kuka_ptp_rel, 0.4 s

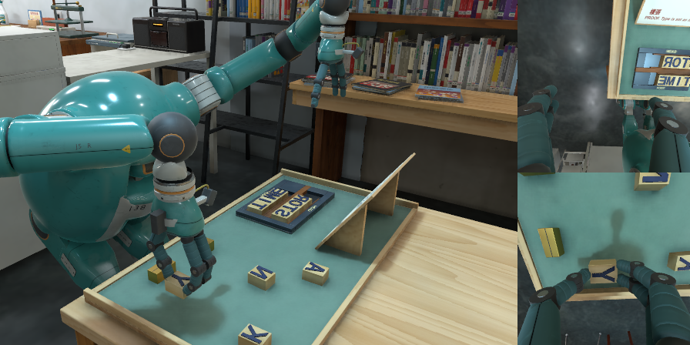R joints 139 89 -91 105 107 -91 45, 524 -297 809, -1 0 -100, 100 0 -1, 35, tips 0 -27 145, 12 25 146, -12 25 146. L joints 160 94 -88 98 -63 115 -48, 464 340 974, 0 0 -100, 0 -100 0, 126, tips 0 75 145, 12 -74 147, -12 -74 147. Torso joints 228. Base. Camera 953 -725 1242, -51 77 -39, 83 56 1

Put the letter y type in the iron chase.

R: PTP_REL {A1 3.75, A2 -11.10, A3 -0.96, A4 1.04, A5 2.15, A6 2.11, A7 11.95}
R: GRIP(19.6)
